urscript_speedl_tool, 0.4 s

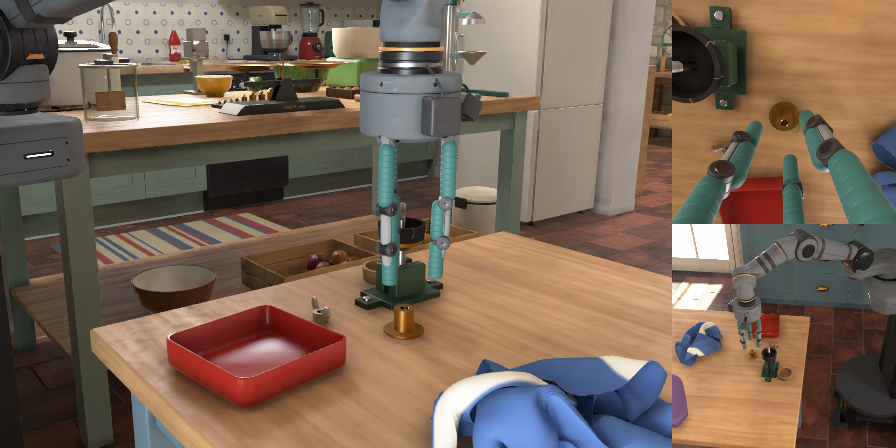R 74 237 727, 0 100 0, 99 0 -13, 46. Base. Camera 314, 0 26 97, 100 0 0

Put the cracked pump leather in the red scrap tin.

speedl(in_tool([0.095, -0.006, -0.151, 0.00, -0.01, -0.59]), a=5)
rq_move(113)
set_base([0.000, 0.000, 0.000])
